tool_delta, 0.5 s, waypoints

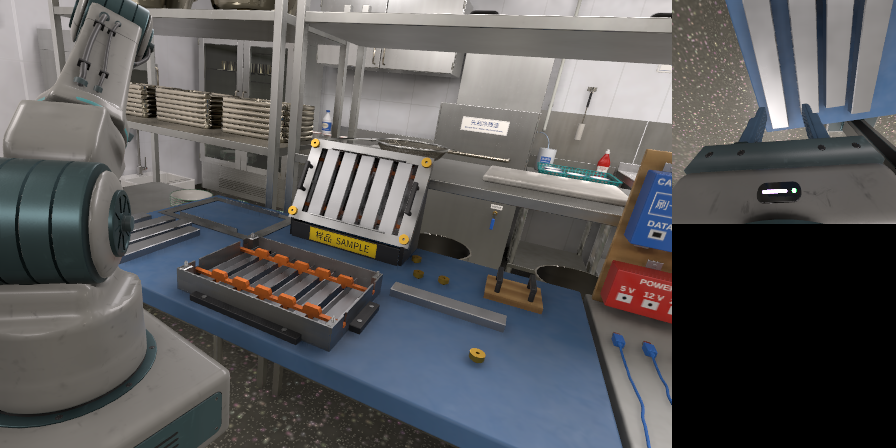R -560 299 896, 0 100 0, 85 0 -52, 50. Base. Camera 1221, 3 32 95, 99 -11 0

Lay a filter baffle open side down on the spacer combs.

R500483500501500495500 B500500500
